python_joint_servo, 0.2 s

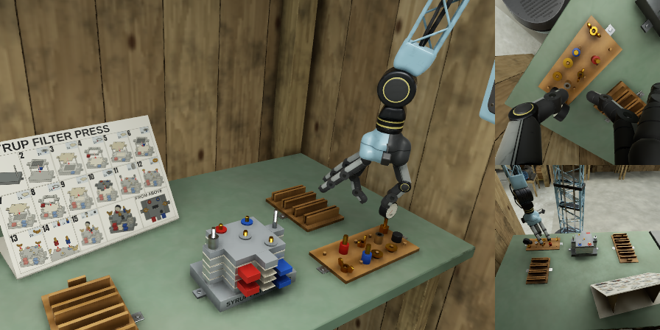R joints 10 66 18 106 -61 19 -3, 645 57 1002, 0 1 -100, 49 87 0, 32, tips 0 -29 176, 30 124 157, 0 27 178, -30 124 157. Torso joints 904. Base. Camera -208 553 1481, 90 -18 -40, -17 -98 6
arm.servo_j([0.173, 1.152, 0.317, 1.855, -1.073, 0.324, -0.050])
arm.gripper.move(0.032)
arm.move_thumb(0.000, -0.029, 0.176)
arm.move_index(0.030, 0.124, 0.157)
arm.move_middle(0.000, 0.027, 0.178)
arm.move_ring(-0.030, 0.124, 0.157)
torso.move(0.904)
base.move(0.000, 0.000, 0.000)

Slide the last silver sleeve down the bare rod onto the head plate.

arm.servo_j([0.213, 1.217, 0.302, 1.799, -1.106, 0.312, -0.127])
arm.gripper.move(0.033)
arm.move_index(0.030, 0.124, 0.158)
